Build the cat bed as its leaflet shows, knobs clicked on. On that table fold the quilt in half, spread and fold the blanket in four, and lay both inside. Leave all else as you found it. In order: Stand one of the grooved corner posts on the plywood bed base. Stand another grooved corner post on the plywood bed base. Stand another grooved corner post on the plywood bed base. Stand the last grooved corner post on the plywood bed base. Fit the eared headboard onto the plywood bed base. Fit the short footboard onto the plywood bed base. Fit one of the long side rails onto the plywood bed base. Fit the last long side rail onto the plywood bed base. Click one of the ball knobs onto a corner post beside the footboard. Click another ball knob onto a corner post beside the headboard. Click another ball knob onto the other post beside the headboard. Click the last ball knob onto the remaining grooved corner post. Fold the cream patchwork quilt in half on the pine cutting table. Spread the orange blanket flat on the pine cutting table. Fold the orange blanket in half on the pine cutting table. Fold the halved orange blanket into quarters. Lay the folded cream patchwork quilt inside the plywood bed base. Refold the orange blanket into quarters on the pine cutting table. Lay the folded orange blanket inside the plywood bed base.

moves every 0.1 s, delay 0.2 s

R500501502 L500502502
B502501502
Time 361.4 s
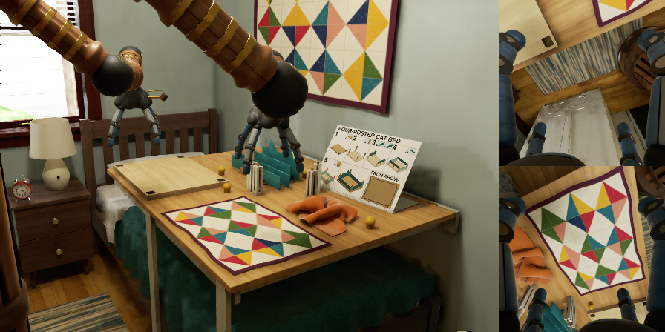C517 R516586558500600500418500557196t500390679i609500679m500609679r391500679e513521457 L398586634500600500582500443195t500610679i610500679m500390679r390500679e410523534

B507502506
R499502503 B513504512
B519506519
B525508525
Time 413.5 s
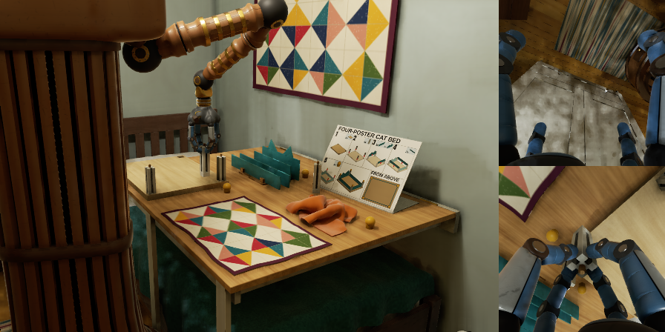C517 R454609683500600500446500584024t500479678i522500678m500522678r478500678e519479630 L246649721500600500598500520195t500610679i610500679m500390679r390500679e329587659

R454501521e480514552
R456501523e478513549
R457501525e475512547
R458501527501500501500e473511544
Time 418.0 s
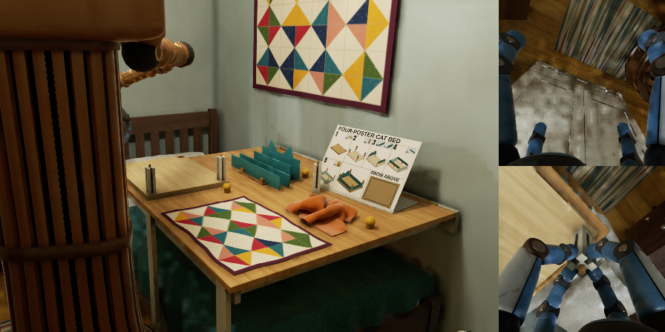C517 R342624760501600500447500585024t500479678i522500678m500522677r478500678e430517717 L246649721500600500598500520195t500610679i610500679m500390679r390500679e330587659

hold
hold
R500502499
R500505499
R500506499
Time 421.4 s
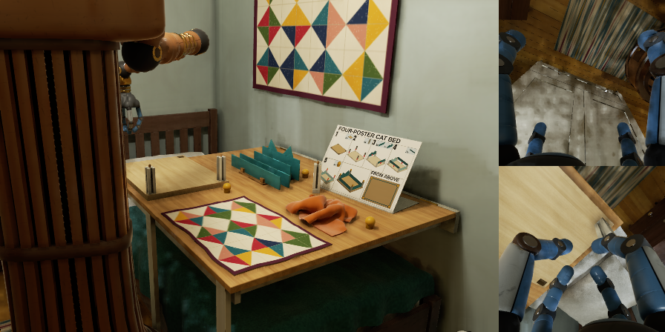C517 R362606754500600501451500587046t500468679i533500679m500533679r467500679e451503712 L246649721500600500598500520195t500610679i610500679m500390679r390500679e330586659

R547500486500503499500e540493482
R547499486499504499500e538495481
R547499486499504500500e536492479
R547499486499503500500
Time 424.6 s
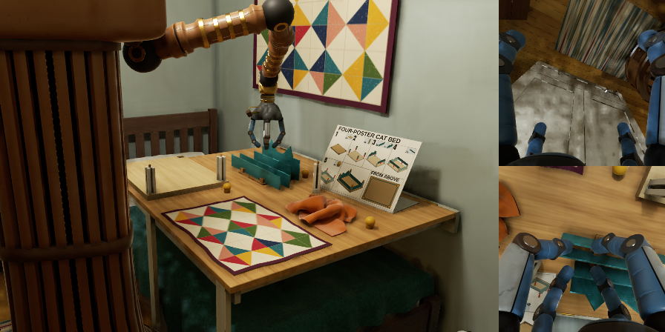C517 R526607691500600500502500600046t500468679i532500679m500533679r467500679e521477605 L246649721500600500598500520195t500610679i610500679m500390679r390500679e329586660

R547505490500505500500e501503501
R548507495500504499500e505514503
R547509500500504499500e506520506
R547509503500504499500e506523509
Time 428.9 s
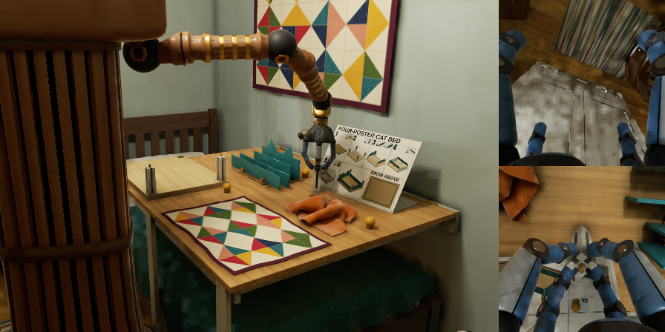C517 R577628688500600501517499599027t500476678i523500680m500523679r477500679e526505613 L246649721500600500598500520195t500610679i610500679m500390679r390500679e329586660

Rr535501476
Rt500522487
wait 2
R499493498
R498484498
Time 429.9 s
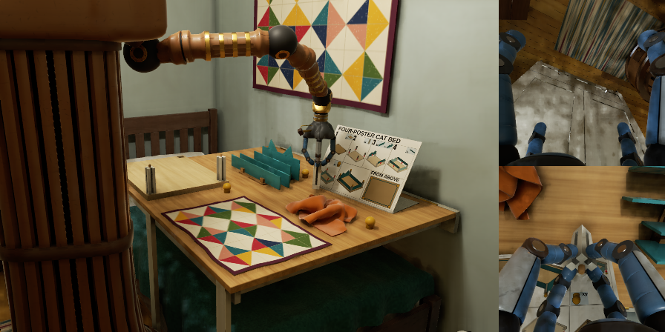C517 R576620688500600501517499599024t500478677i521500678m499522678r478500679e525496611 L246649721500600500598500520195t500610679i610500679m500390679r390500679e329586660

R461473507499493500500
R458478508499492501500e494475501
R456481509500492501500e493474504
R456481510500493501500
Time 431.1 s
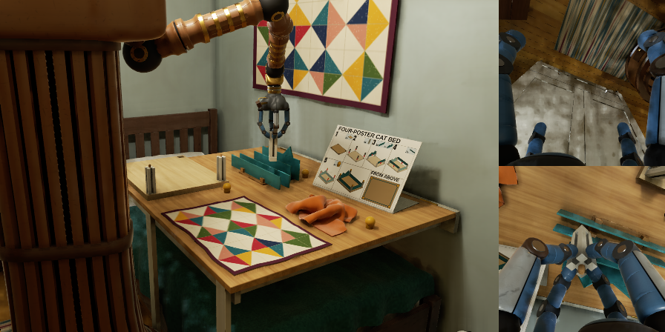C517 R527599708501600499488501599024t500478677i521500678m499522678r478500679e518472620 L246649721500600500598500520195t500610679i610500679m500390679r390500679e329586660

R461501528501494500500
R460501528501493500500
R460500528501493500500
R461500528500494500500
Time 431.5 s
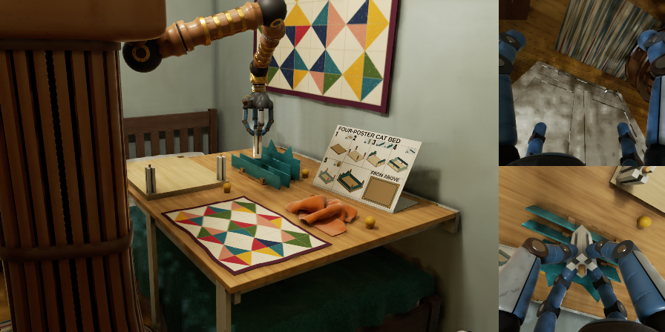C517 R508599723500600500477500597024t500478677i521500679m500522678r478500679e517477635 L246649721500600500598500520195t500610679i610500679m500390679r390500679e329586659

R461501528500494500500e493517532
R460502528501493500500e493520531
R461502527501494500500e489514533
R462502528501496500500e484509537
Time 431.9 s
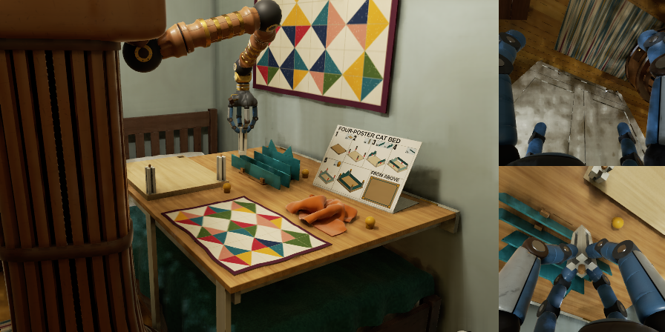C517 R493599735500600499468501595024t500478677i521500679m500522678r478500679e515481645 L246649721500600500598500520195t500610679i610500679m500390679r390500679e329586659

R462504529500497500500e482509537
R461504529500497500500e480510538
R461504529501497500500e479510536
R462505528501497500500e477512536
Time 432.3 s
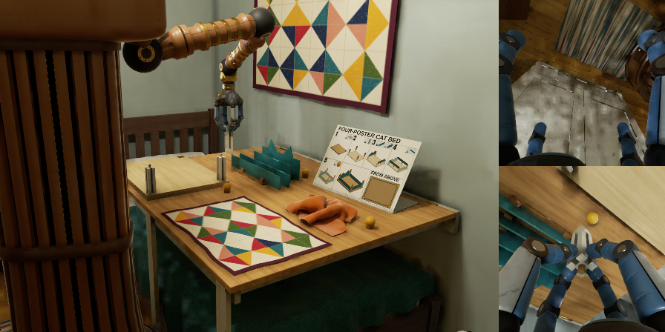C517 R475601750500600499461501592024t500478677i521500679m500522678r478500679e507487664 L246649721500600500598500520195t500610679i610500679m500390679r390500679e329586659

R462505528501497500500e475511535
R462504529501497500500e473512535
R462504529501498500500e471514535
R462505528501498500500e470514533
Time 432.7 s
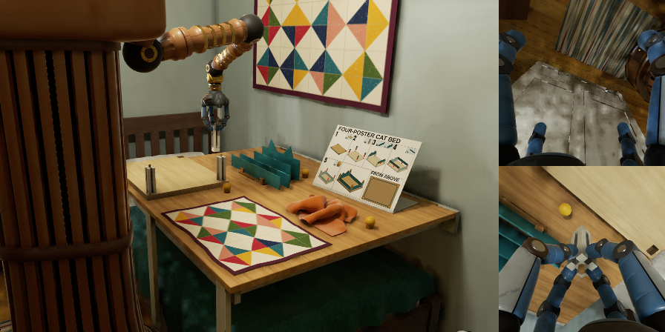C517 R458603764500600499457501590024t500478677i521500679m500522678r478500679e497492679 L246649721500600500598500520195t500610679i610500679m500390679r390500679e330586659

R462505528501497500500e468514532
R462504529501497500500e465512531
R462504529501497500500
R462504529501497500500
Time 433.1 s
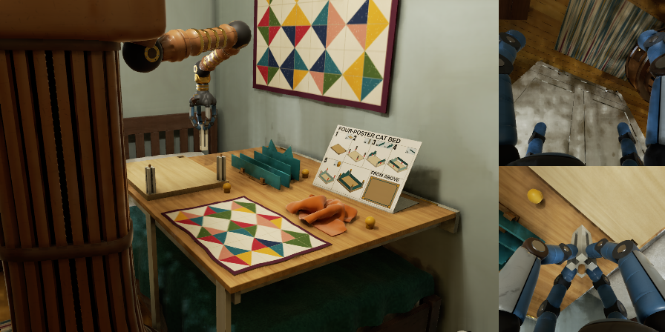C517 R442606778500600499453501588024t500478677i521500679m500522678r478500679e484498693 L246649721500600500598500520195t500610679i610500679m500390679r390500679e330587659

R462505528501498500500
R462505528501498500500e456514526
R462508528501497500500
R464512526502497499500
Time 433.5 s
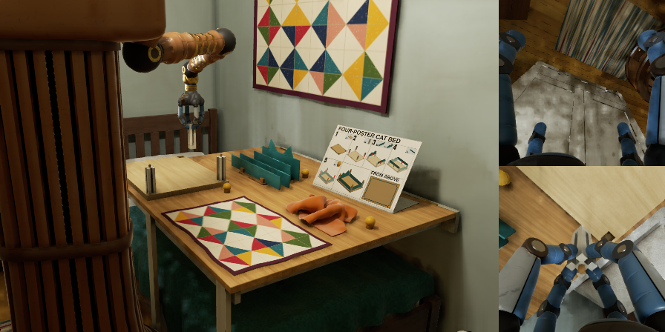C517 R426608792500600499450501587024t500478677i521500679m500522678r478500679e467505705 L246649721500600500598500520195t500610679i610500679m500390679r390500679e330586659

R475521518501498499500
R486526510501499500500
R494524503e484517505
R499518499e490510503
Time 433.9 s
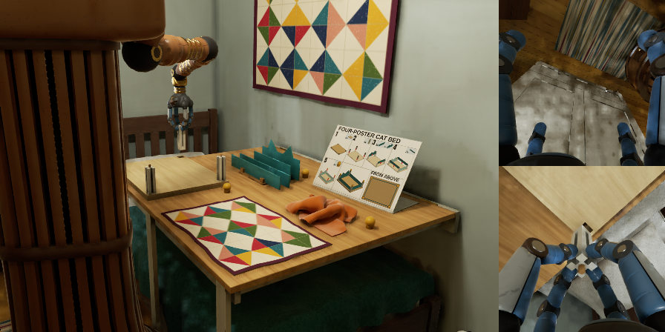C517 R413615803500600498447501585024t500478677i521500679m500522678r478500678e452515712 L246649721500600500598500520195t500610679i610500679m500390679r390500679e330586659

R500509498
hold
hold
hold
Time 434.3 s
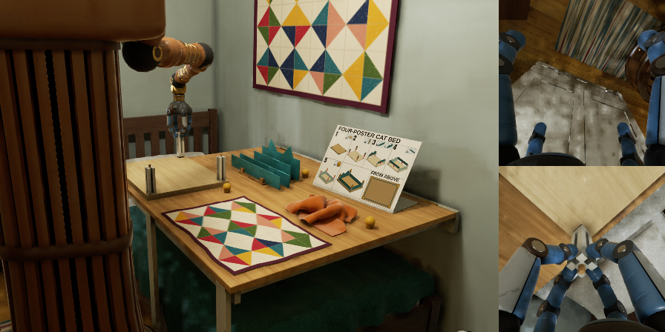C517 R412622804500600499447500585024t500478677i521500679m500522678r478500678e451517712 L246649721500600500598500520195t500610679i610500679m500390679r390500679e330586659

R500500499
R500501499
R500502499
R500503499i465501477m501468479
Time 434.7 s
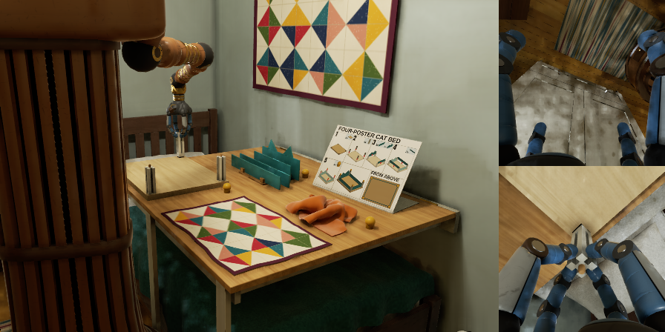C517 R412622804500600500447500585024t500478677i521500679m500522678r478500678e451517712 L246649721500600500598500520195t500610679i610500679m500390679r390500679e330586659

R500503498
R499503498
R499503498
R499503499
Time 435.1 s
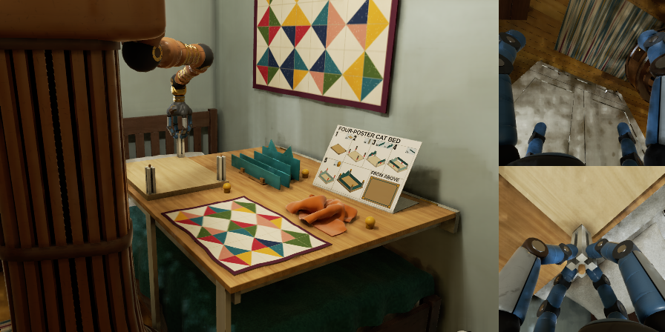C517 R412623804500600500447500585024t500478677i521500679m500522678r478500678e451518712 L246649721500600500598500520195t500610679i610500679m500390679r390500679e330586659

R500502499
R499501498
R499501498
hold
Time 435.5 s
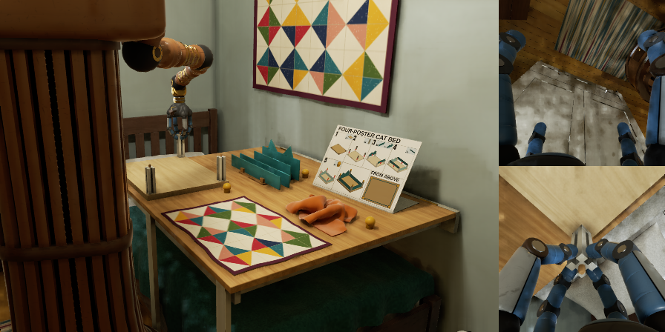C517 R412625804500600500447500585024t500478677i521500679m500522678r478500678e450519712 L246649721500600500598500520195t500610679i610500679m500390679r390500679e330586659

hold
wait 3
R499499497
hold
hold
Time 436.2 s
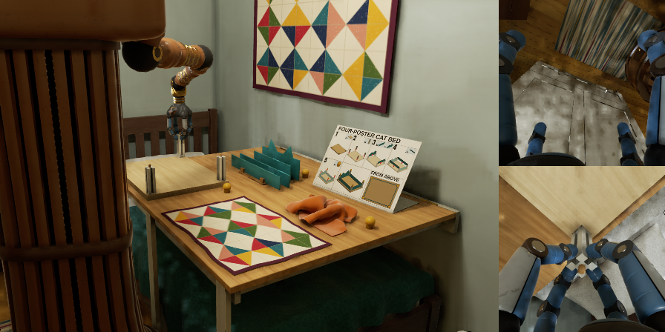C517 R412625804500600500447500585024t500478677i521500679m500522678r478500678e450519712 L246649721500600500598500520195t500610679i610500679m500390679r390500679e330586659

hold
R500501499
R499504499
R499505498
R499505498
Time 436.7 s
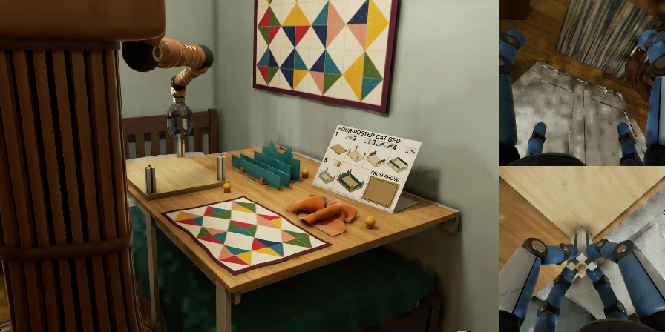C517 R412626804500600500447500585024t500478677i521500679m500522678r478500678e450520712 L246649721500600500598500520195t500610679i610500679m500390679r390500679e330586659

R500504498
R499504498
R499504499
R499504499
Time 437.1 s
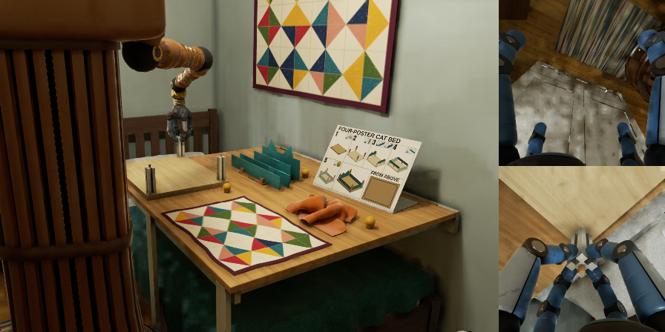C517 R412628804500600500447500585024t500478677i521500679m500522678r478500678e450521712 L246649721500600500598500520195t500610679i610500679m500390679r390500679e330586659

R499505498
hold
hold
R499503498t500511494i481500490m501483491r519500490
R499502498t500499500i499500500m500499500r501500500
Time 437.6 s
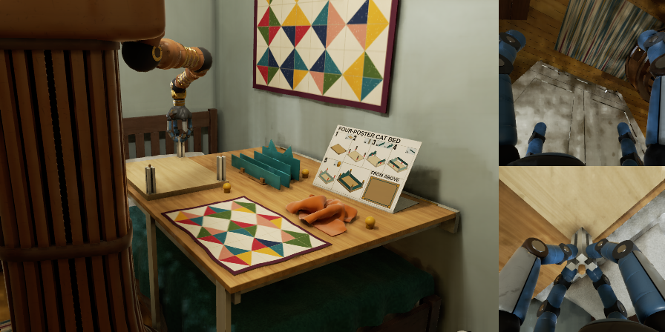C517 R412628804500600500447500585024t500478677i521500679m500522678r478500678e449522712 L246649721500600500598500520195t500610679i610500679m500390679r390500679e330586659

Ri501500500m500501500r499500500
Rt500499500i501500500m500501500r499500500
Rt500499499i501500499m500502499r499500499
Rt500498499i502500499m500502499r498500499
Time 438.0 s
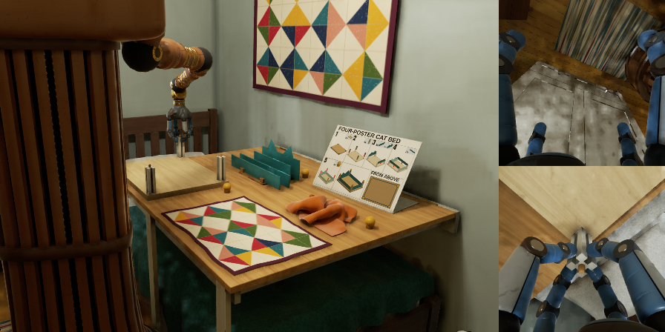C517 R412628804500600500447500585028t500476678i524500679m500524678r476500679e450522712 L246649721500600500598500520195t500610679i610500679m500390679r390500679e330586659

Rt500491500i510500499m500508500r491500499
Rt500491501i511500500m500508501r490500500
Rt500495501i507500500r493500500
Rt500499501i502500501r498500501
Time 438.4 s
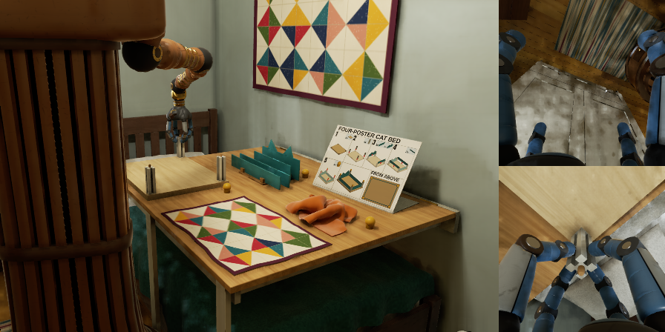C517 R412629804500600500447500585042t500468678i531500678m500530678r469500678e450522712 L246649721500600500598500520195t500610679i610500679m500390679r390500679e330586659

R500497499
R500486499
R499473498e499484503
R499467498e499478502
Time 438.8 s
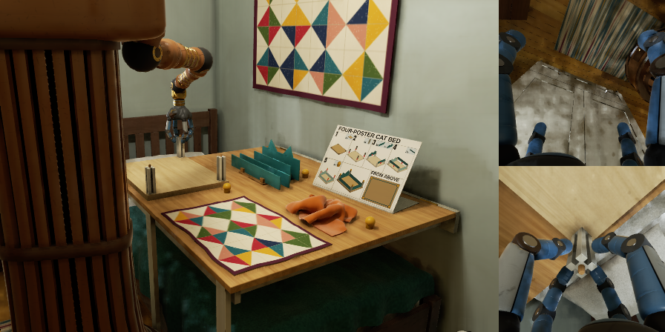C517 R412626804500600500447500585046t500467679i533500679m500532679r467500679e450521712 L246649721500600500598500520195t500610679i610500679m500390679r390500679e330586659

R499469498
R499482498
hold
R499501499
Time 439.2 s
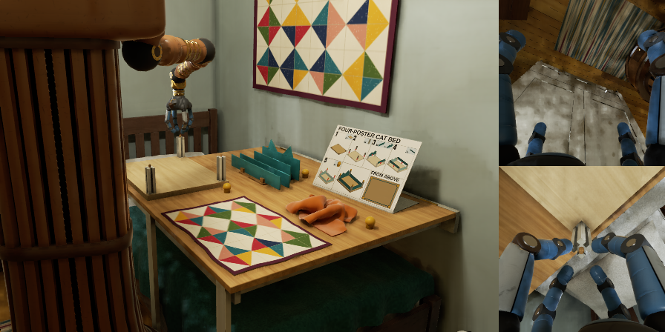C517 R412614804500600500447500585046t500467679i533500679m500532679r467500679e453513712 L246649721500600500598500520195t500610679i610500679m500390679r390500679e330586659

R499500499
R500499498t500502500i497500500m500498500r503500500
R505496495500501500500t500508500i494500500m500492500r505500500
R513492492500503500500t500507500m500494500r505500500
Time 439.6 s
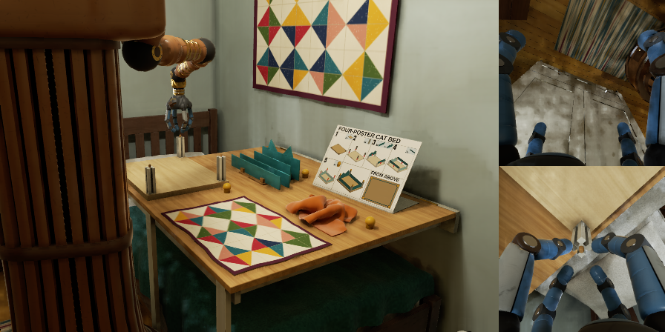C517 R412614804500600500447500585045t500467679i533500679m500532679r467500679e453512712 L246649721500600500598500520195t500610679i610500679m500390679r390500679e330586659

R522488489500505500500i494500500m500495500r505500500
R529485486500506500500t500504500i494500500m500496500r505500500
R536483484500507500500t500502499i496500498m500497498r503500498e527483487
R540484482500509500500t500508497i489500495m500489495r511500495e528481485
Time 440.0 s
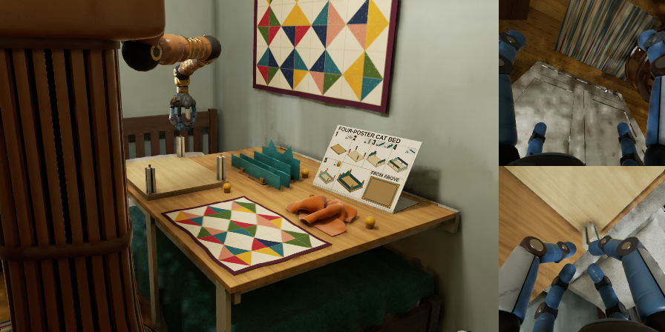C517 R421609799500600500453500588031t500475679i526500679m500526679r474500679e463508708 L246649721500600500598500520195t500610679i610500679m500390679r390500679e330586659

R543488482499509500500t500501500i497500499m500498499r502500499
R545493482499509500500t500504498i492500497m500493497r507500497
R546498482499509500500t500507496i488500494m500490495r511500495e526495482
R547499482500508500500t500498501i503500501m500504502r497500502e525494482
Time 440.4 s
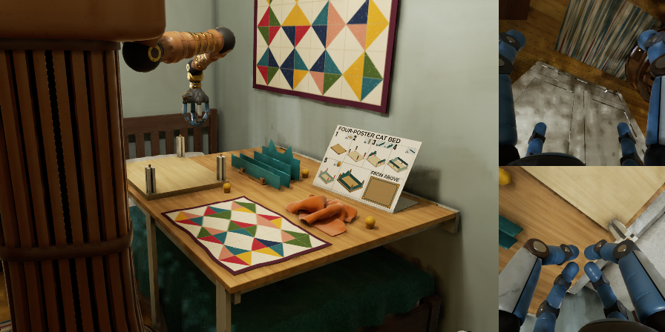C517 R438604793500600500463500593020t500480677i519500677m500519676r480500676e474502701 L246649721500600500598500520195t500610679i610500679m500390679r390500679e330586659

R546499482500508500500t500499501i501500501m500502501r499500501e524497482
R546499482500509500500t500494504i510500505m500509505r492500505e523498481
R546500482499509500500e520499482
R546500482499508499500r496500502e518499483
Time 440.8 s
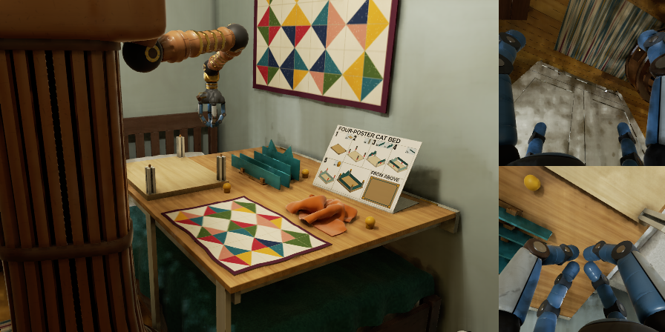C517 R461604784500600500478500597020t500480677i517500676m500519676r481500677e490498688 L246649721500600500598500520195t500610679i610500679m500390679r390500679e330587659

R546500482500508499500e518500483
R546500482500509500500t500499500e517499482
R546499482500509500500e516501483
R546499483500508500500e515501482
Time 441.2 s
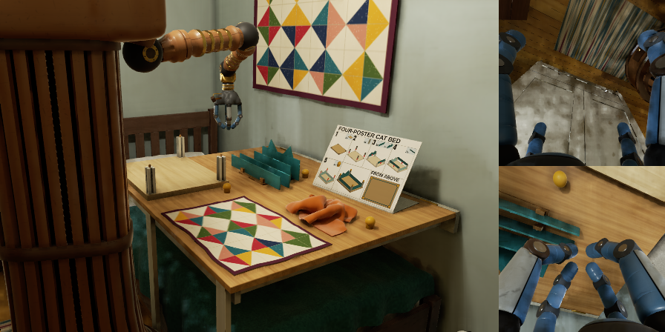C517 R479604777500600500489500599025t500478679i522500678m500523678r478500679e497497681 L246649721500600500598500520195t500610679i610500679m500390679r390500679e329586659

R546500482500508500500e513501484
R546500482500508499500e512502485
R546499483500509499500e511503485
R546499482500509500500e510504487
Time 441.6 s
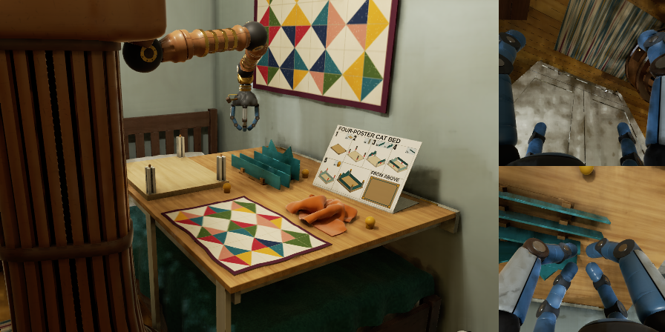C517 R503604768500600500504500600026t500477679i522500678m500523679r477500679e506497669 L246649721500600500598500520195t500610679i610500679m500390679r390500679e329586659

R546500482500508500500e509505488
R545502483500508499500e508508489
R544510484500507499500e506513492
R540519485500505500500e504519497
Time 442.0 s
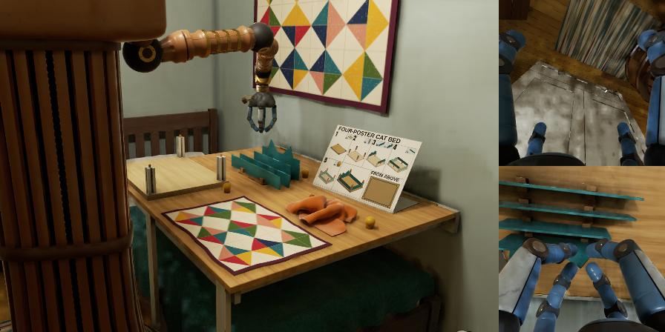C517 R524604760500600500517500599026t500477679i522500678m500523679r477500679e511499662 L246649721500600500598500520195t500610679i610500679m500390679r390500679e329586659

R532525489500503500500e501522501
R523527493e498522506
R515522496
R509515496
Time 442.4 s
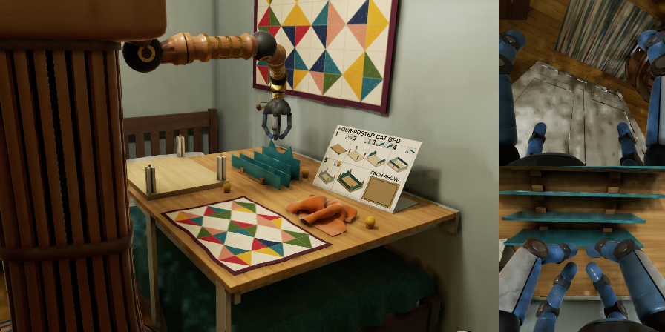C517 R539614755499600499522501598026t500477679i522500678m500523679r477500679e513508660 L246649721500600500598500520195t500610679i610500679m500390679r390500679e329586659

R504507497
R501502498
hold
hold
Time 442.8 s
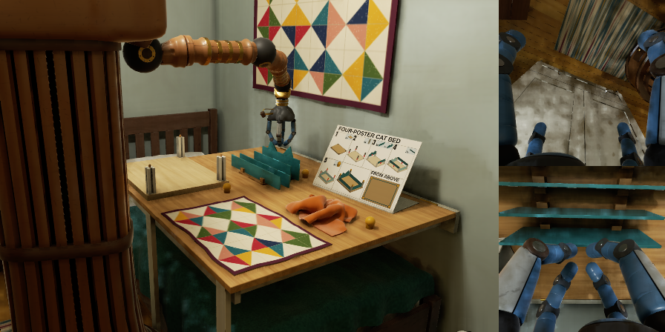C517 R542619754500600500522500598026t500477679i522500678m500523679r477500679e512511661 L246649721500600500598500520195t500610679i610500679m500390679r390500679e329586659

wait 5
R499503499
R499508499
R499513498
R499517498500501499500
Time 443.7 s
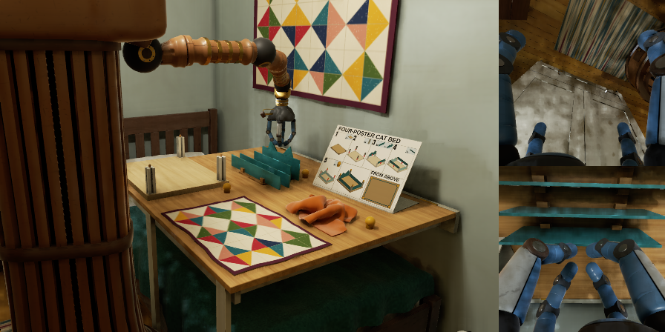C517 R541620755500600500522500598026t500477679i522500678m500523679r477500679e512513661 L246649721500600500598500520195t500610679i610500679m500390679r390500679e329586659

R499518498
R499518498501501500500
R499518497e496511506
R499517497
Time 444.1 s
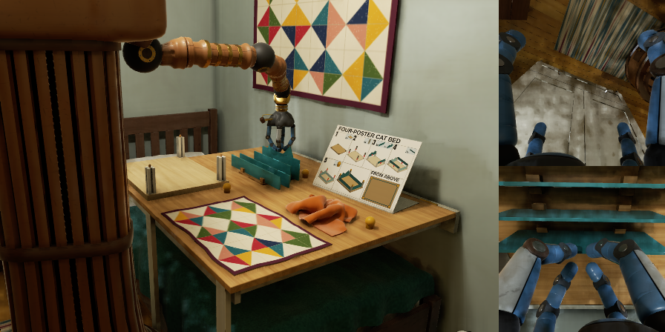C517 R542627755500600499523500597026t500477679i522500678m500523679r477500679e512518662 L246649721500600500598500520195t500610679i610500679m500390679r390500679e329586659

R499513498
R499510498
hold
R499500499
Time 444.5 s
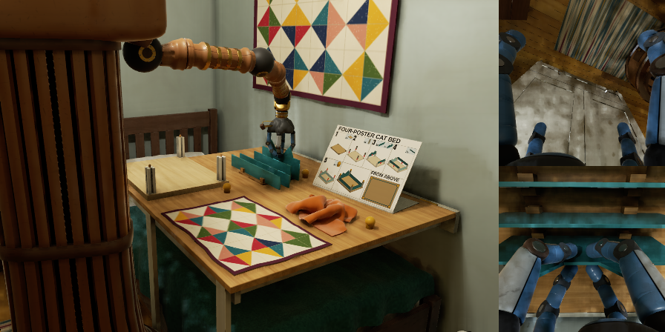C517 R542634754500600500523500597026t500477679i522500678m500523679r477500679e511522663 L246649721500600500598500520195t500610679i610500679m500390679r390500679e329586659

hold
R499500499500501500500
hold
hold
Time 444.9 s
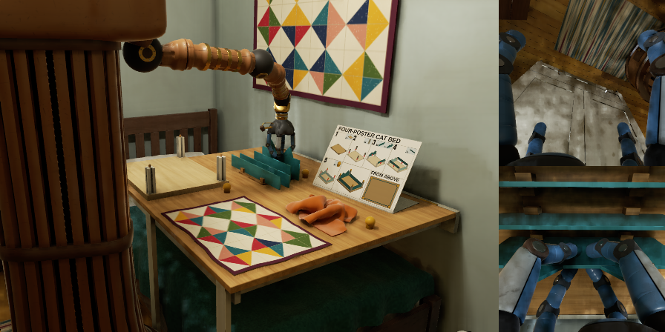C517 R542635754500600500523500597026t500477679i522500678m500523679r477500679e511522663 L246649721500600500598500520195t500610679i610500679m500390679r390500679e329586659

R499499498t500503500i498500500m500498500r502500500
Rt500505500i496500500m500496500r504500500
Rt500505500r504500500
Rt500505500i496500500m500495500r505500500
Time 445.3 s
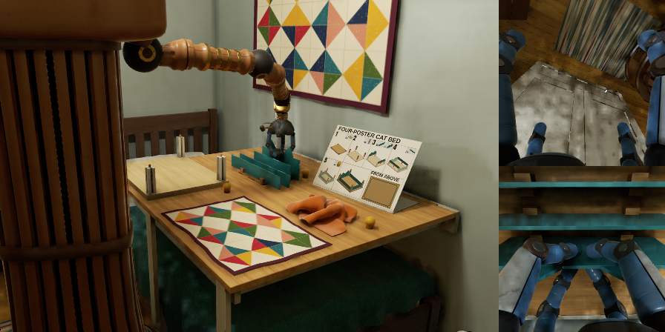C517 R542635754500600500524500597024t500479679i521500679m500522679r478500679e511522663 L246649721500600500598500520195t500610679i610500679m500390679r390500679e329586659

Rt500505500i496500500m500495500r505500500
Rt500505500i496500500m500495500r505500500
Rt500500499i495500500m500495500r501500500
Rt500499499i495500500m500500499r500500499
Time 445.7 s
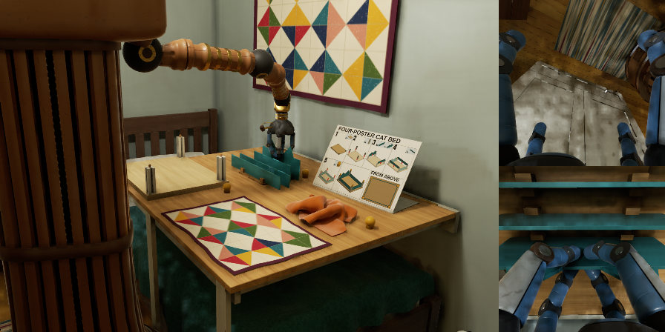C517 R542635754500600500524500597013t500484679i517500679m500517679r483500679e511522663 L246649721500600500598500520195t500610679i610500679m500390679r390500679e329586659

Rt500511494i488500493m501487492r514500492
Rt500520489i477501483m501475483r527500483
Rt500526484i468501475m502466475r536499475
Rt500523485i471502477r533496476
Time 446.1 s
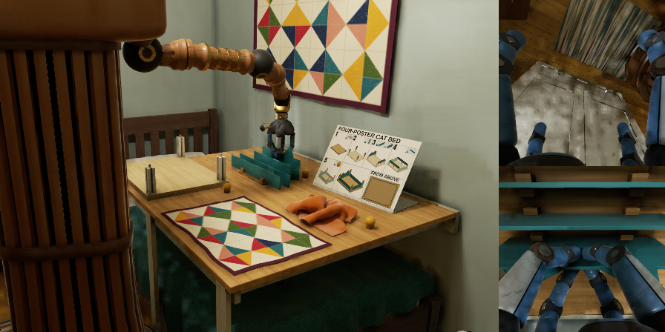C517 R541635754500600500524500597008t500487678i512499678m498515678r485502678e511522663 L246649721500600500598500520195t500610679i610500679m500390679r390500679e329586659

Ri472502479
Rr532495477
hold
R499498499
R499495499
R499491499i472503479m504468476r532494477
